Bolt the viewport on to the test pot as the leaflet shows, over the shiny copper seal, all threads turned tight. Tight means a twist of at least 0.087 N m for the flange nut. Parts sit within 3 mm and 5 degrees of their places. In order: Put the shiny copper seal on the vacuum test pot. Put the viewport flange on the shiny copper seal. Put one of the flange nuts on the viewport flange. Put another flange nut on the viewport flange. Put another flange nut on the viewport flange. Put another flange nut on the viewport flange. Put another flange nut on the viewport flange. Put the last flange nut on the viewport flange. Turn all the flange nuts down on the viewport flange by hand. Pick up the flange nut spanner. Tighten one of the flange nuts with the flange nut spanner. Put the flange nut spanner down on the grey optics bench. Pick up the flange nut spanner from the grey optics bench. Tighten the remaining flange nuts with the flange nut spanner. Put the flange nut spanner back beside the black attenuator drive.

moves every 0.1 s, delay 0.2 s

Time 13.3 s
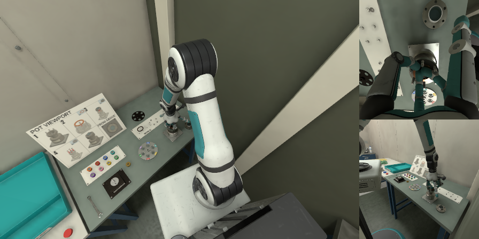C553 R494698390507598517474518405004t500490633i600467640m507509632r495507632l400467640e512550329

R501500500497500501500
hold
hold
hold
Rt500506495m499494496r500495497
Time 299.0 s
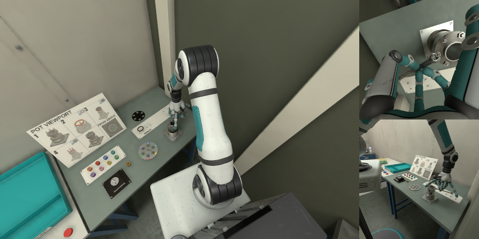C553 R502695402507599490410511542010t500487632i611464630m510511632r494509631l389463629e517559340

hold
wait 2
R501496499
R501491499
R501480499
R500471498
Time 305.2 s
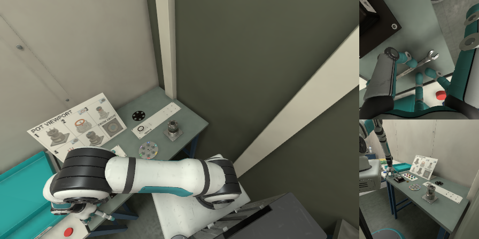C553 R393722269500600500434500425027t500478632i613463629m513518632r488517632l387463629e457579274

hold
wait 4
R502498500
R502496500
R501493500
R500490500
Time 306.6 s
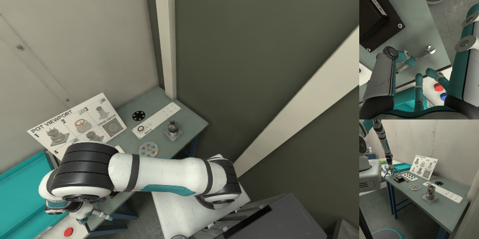C553 R393713269500600500434499425030t500477633i613463629m514519632r487518632l387463629e460574274

R501469500
R500482500
hold
R501498500
hold
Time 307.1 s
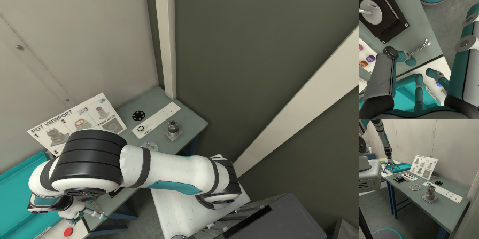C553 R393697269500600500434500425030t500477633i613463629m514519632r487518632l387463629e467563275

hold
hold
hold
hold
hold
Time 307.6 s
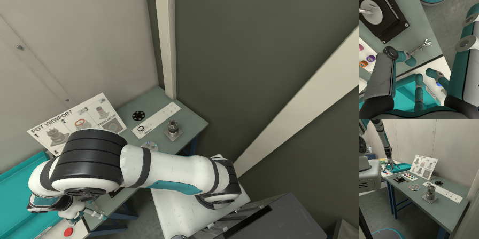C553 R393697269500600500434500425030t500477633i613463629m514519632r487518632l387463629e467563275

hold
hold
hold
hold
hold
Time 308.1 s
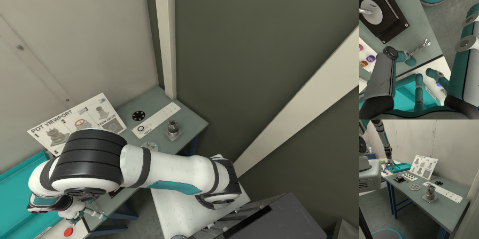C553 R393697269500600500434500425030t500477633i613463629m514519632r487518632l387463629e467563275

done
